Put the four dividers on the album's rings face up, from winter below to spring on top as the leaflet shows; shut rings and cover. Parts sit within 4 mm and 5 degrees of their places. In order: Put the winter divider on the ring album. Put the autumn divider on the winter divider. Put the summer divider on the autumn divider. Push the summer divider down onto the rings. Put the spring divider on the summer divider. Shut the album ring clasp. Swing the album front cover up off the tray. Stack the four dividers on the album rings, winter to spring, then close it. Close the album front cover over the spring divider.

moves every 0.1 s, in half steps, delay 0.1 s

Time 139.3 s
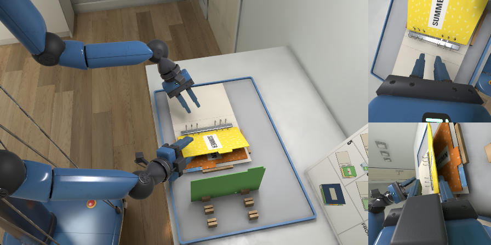C551 R501705390557535575511587451045e402641330 L504706429549581467414537465026e398644435

R501508490506516518500
R501510488507520520500
R502510486507522522500
R500510485507522522500
R499510487507522522500
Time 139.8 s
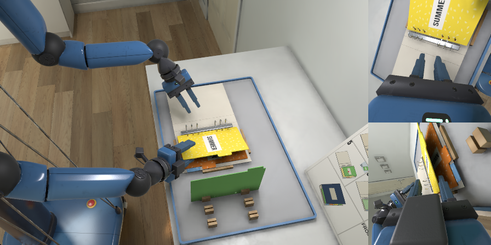C551 R501707386562542566487589456045e398642330 L504706429549581467414537465026e398644435

R499510487507522522500
R500510485507520520500
R492508477506516516500
R483504469503510511500
R480502466
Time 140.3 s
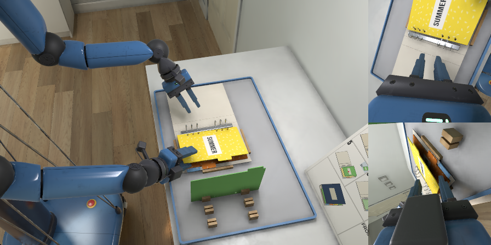C551 R500710381565550558463587466045e393644328 L504706429549581467414537465026e398644435

R479500468
R487498480
hold
hold
hold
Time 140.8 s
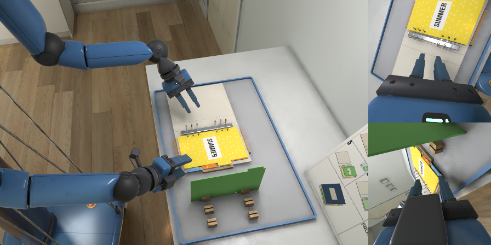C551 R496710376565550557462586466045e389644327 L504706429549581467414537465026e398644435

R500500500
R497498497498500499479
R489490487485494496500
R480480474470486490500
R474474464460482487500
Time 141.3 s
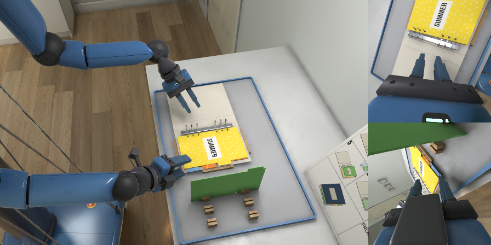C551 R495709375564553556464585461041e387645326 L504706429549581467414537465026e398644435

R475472460456480486500
R481470460454482486500
R487468462454482486500
R495468464454480486500
R503468464454480486500
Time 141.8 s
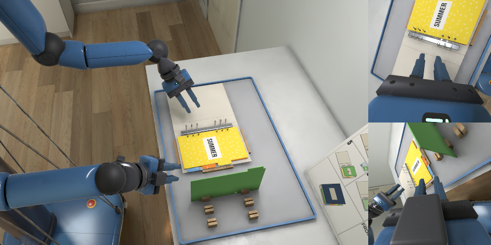C551 R490701364563565542484564425024e376646324 L504706429549581467414537465026e398644435

R509466465454480488500
R514466469454480488500
R521464468454480486500
R523464469456482486500
R522468473460484487500
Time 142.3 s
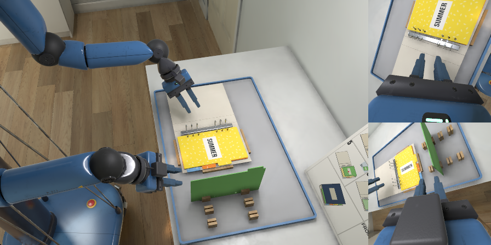C551 R492692354565572523507525403024e376646324 L504706429549581467414537465026e398644435

R518474480467486491500
R511484488481492495500
hold
hold
R515516504
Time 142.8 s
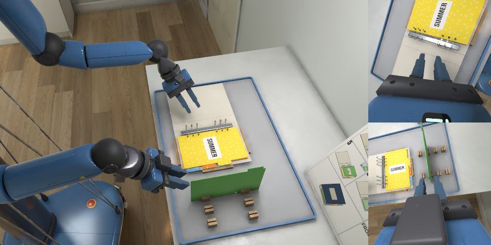C551 R496686350568572512518500402024e378646324 L504706429549581467414537465026e398644435

R531532506
R537538508
R539538508502500501500
R533534507
R524524504
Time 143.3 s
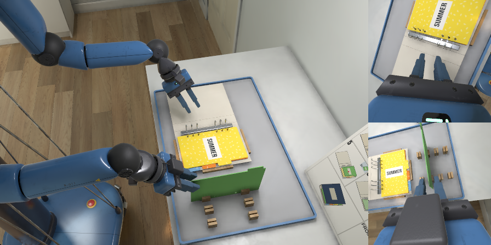C551 R504694351568572513518500402024e386645326 L504706429549581467414537465026e398644435

R512512503
hold
hold
R498498499500500500476
hold
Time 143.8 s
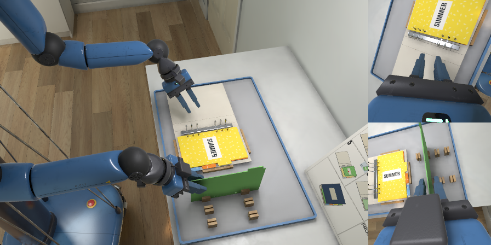C551 R508698352568572513518501402024e390644327 L504706429549581467414537465026e398644435

hold
hold
R500500500
hold
hold
hold
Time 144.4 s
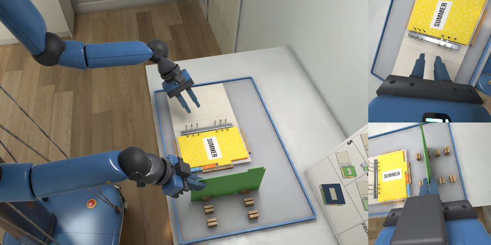C551 R508698352568572513518501402005e390644327 L504706429549581467414537465026e398644435

R499460502502500499500
R499424504508500500500
R496436515526500505500
R494464530541500509500
R494482538549498509500
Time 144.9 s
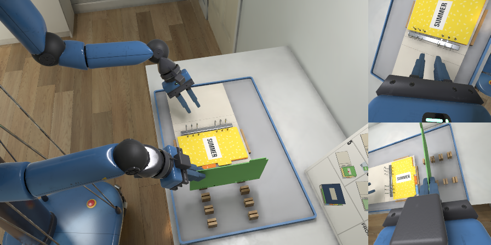C551 R507686355566571523518515403005e389644326 L504706429549581467414537465026e398644434

R493492544551498509500
R490506553549500509500
R487514565549500509500
R483520572551500509500
R482524576551500509500
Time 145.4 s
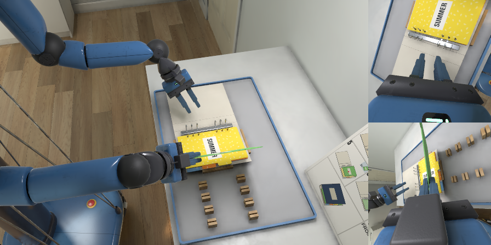C551 R504687369561558555515560421005e390644325 L504706429549581467414537465026e398644435

R482528578549500509500
R482532576546500508500
R487538557531500506500
R493540535515500504500
R495526517
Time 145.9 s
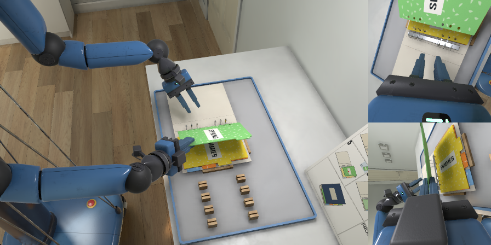C551 R501696388558537573509586450005e394643328 L504706429549581467414537465026e398644435

hold
hold
hold
hold
R501506502502498499500
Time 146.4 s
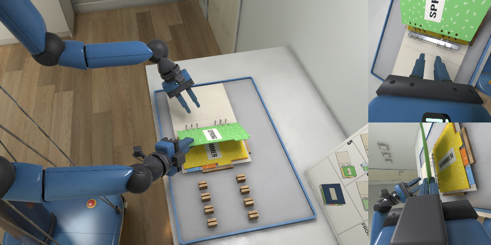C551 R500698389557536574509586450005e396643329 L504706429549581467414537465026e398644435

R501514502503496497500
R502512501
R500512500
R498514499
R498516499
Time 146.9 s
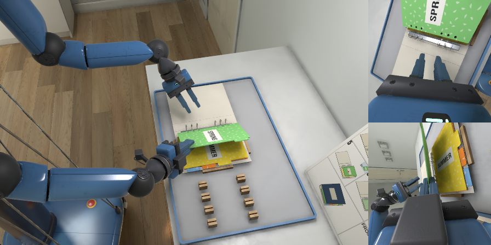C551 R501701390556535575511587452005e399642329 L504706429549581467414537465026e398644435

R500512500
R500508500
R500508500
R500506500
hold
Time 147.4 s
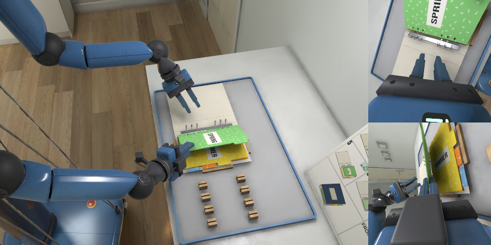C551 R501704389557534575511587452005e402641330 L504706429549581467414537465026e398644434

R499500502
hold
hold
R500500500500500500540
hold
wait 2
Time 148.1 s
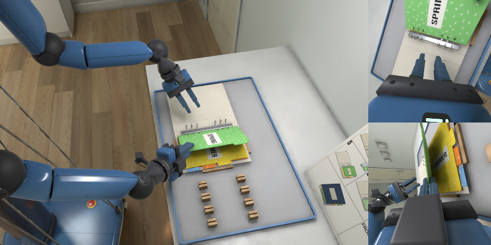C551 R501705390557535575511587451008e402641330 L504706429549581467414537465026e398644435

hold
hold
hold
hold
R500500500501500502500
R500502494503508511500
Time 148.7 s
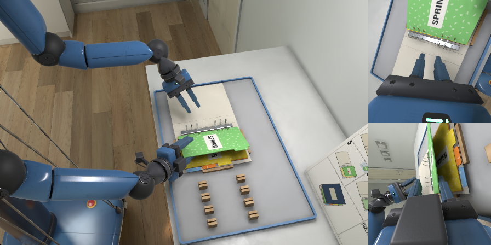C551 R501705390557535575511587451045e402641330 L504706429549581467414537465026e398644435

R501506488506518518500
R501510488507522520500
R499510487507522522500
R500510485507522522500
R502510486507522522500
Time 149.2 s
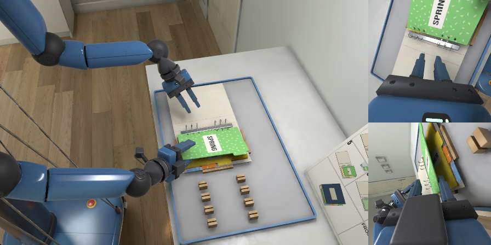C551 R501707387561540568490589456045e398642330 L504706429549581467414537465026e398644435

R501510488507520522500
R500510485507520520500
R492508477504516516500
R483504469501510511500
R478502465
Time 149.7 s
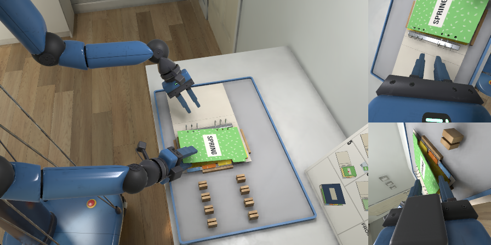C551 R500710382565549559465587466045e394643329 L504706429549581467414537465026e398644435

R478500467
R487498480
hold
hold
hold
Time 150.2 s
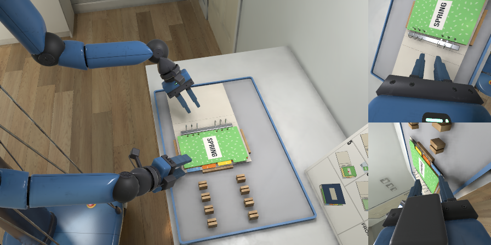C551 R496710376565550557463587467045e388645326 L504706429549581467414537465026e398644435

hold
R493492486486492496500 L511516488
R487484472471482490500 L520532478499502502500
R487480463466478489500 L522534479
R487478462464476488500 L517526482500500500500
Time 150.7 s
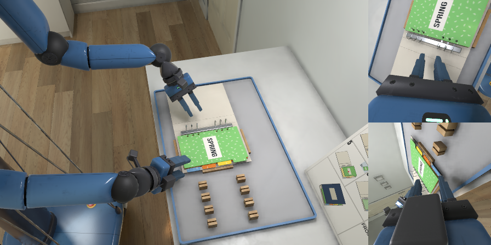C551 R495708373563554556468583455045e386645326 L506710427548581466414537465026e401643435

R487478462462476488500 L510514484
R487478463462476488540 L505502487
R485478463462476488540 L503494488
R485478463462476488540 L501492488
R487478462462476488540 L502492484
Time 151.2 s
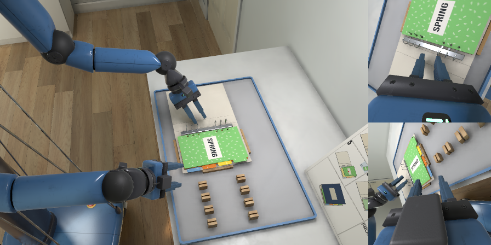C551 R491702362557567548491563423045e380646324 L509713423548581467414537465026e405642434

R490480460461476490536 L505494481
R490478460462476488500 L505498481
R490478460464476488500 L504500485
R490478460464476488500
R489476462462478488500
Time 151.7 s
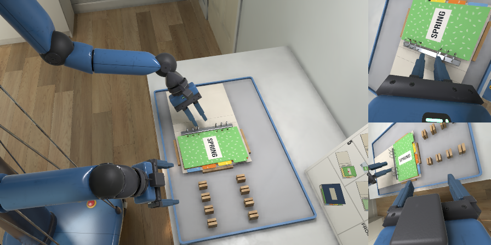C551 R487696351555576534517530406094e375646323 L509712419548581466414537465026e405642433

R488478466464480488500 L499498502
R489480470471482490500
R495488480483488495500
hold
hold
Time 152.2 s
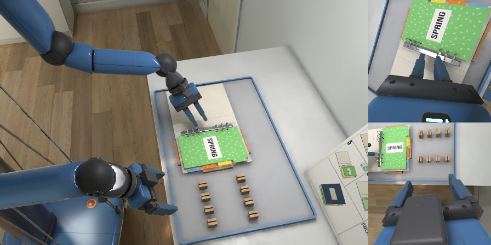C551 R485690343557579522535501406094e371646323 L509712419548581466414537465026e405642433

hold
L479494525510498494500
L455490554521496489500
L435488576531496485500
L426486586536494482500
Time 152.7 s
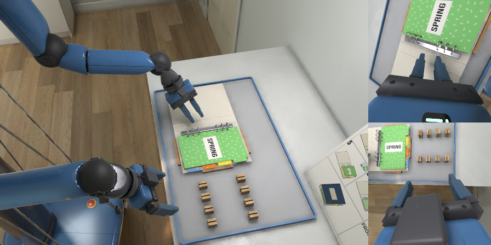C551 R485691342557579522536500407094e372646323 L505711425552581474416543467026e397644433

L422494591538494481500
L424504592538494481500
L430514587536494482500
L439520575533494486500
L458530549521494491500
